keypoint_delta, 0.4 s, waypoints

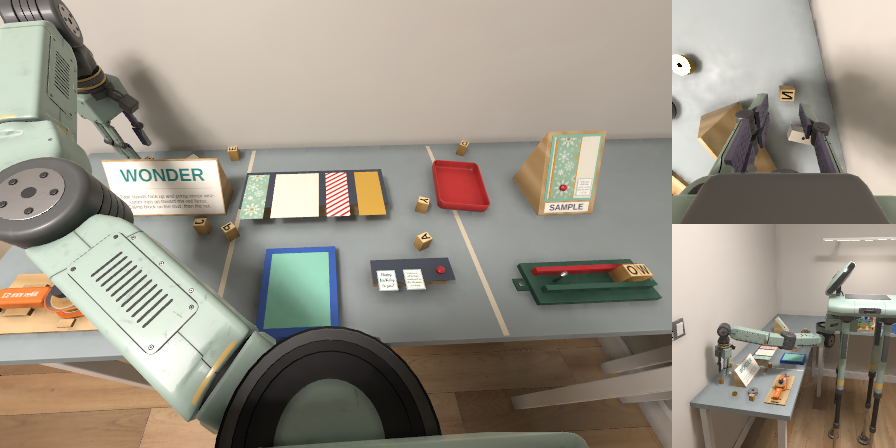R -470 377 529, -6 99 11, 33 -9 94, 40. Base. Head -3 52. Camera 460, 0 79 62, 100 0 0

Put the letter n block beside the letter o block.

R494522510499501501502500500 E499499
